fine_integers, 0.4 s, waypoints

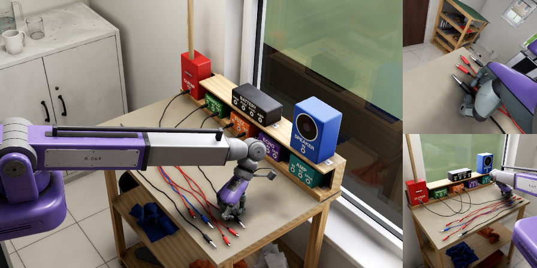R 649 -111 841, -1 -13 -99, -87 -49 7, 6, tips 17 29 104, 19 63 102, 6 36 86, -8 31 78, -18 32 70. Base. Camera 227 -1182 2053, 22 76 -61, 96 -28 0
64917,-11138,84119,26070,-15241,928,599,1727,2873,10429,1856,6326,10235,628,3618,8648,-826,3131,7812,-1825,3250,7038,0,0,0

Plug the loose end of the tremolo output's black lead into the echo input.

65455,-10984,83374,26106,-15236,948,0,1829,3391,10224,1886,6147,10322,628,3514,8476,-876,3075,7597,-1770,3191,6872,-3,-21,-1
